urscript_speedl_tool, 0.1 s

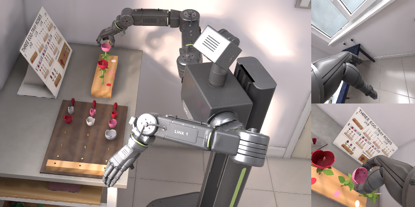R -129 1201 1809, 0 100 0, -99 0 14, 40, tips 12 12 105, 20 64 105, 5 64 105, -9 35 48, -18 35 44. L -12 1049 878, 0 100 0, 80 0 60, 81, tips 13 10 103, 18 -89 104, 3 -90 105, -11 -90 102, -24 -88 86. Base. Camera 1402, 6 65 76, 100 -10 0

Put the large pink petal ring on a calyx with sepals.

speedl(in_tool([-0.004, -0.001, 0.051, 0.00, 0.00, 0.00]), a=5) # right
rq_move(175) # right
set_thumb([0.000, 0.000, 0.000]) # right
set_index([0.000, 0.000, 0.000]) # right
set_middle([0.000, 0.000, 0.000]) # right
set_ring([0.000, 0.000, 0.000]) # right
set_little([0.000, 0.000, 0.000]) # right
speedl(in_tool([0.000, 0.000, 0.000, 0.00, 0.00, 0.00]), a=5) # left
rq_move(0) # left
set_thumb([0.000, 0.000, 0.000]) # left
set_index([0.000, 0.000, 0.000]) # left
set_middle([0.000, 0.000, 0.000]) # left
set_ring([0.000, 0.000, 0.000]) # left
set_little([0.000, 0.000, 0.000]) # left
set_base([0.000, 0.000, 0.00])
